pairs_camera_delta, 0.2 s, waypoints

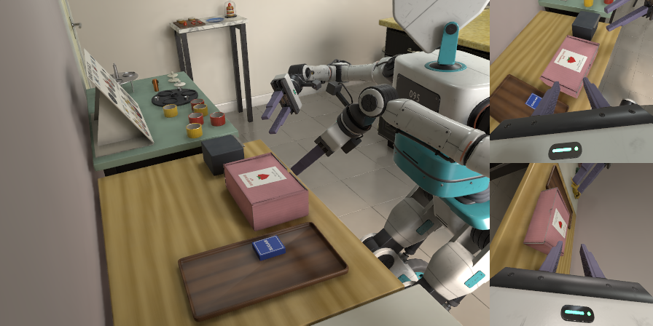R 75 -119 1228, -41 70 -58, -43 -71 -55, 45. L 148 0 1014, -46 48 74, 61 -43 66, 60. Base. Camera 673, -8 -87 -49

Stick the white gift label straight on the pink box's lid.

R: position x=+0 y=+0 z=+0 rotation rx=+0.1 ry=+0.1 rz=-0.1 | L: position x=+6 y=+0 z=-9 rotation rx=-0.2 ry=+0.3 rz=-0.2 | base forward=+0 left=+0 turn_left=+0.0
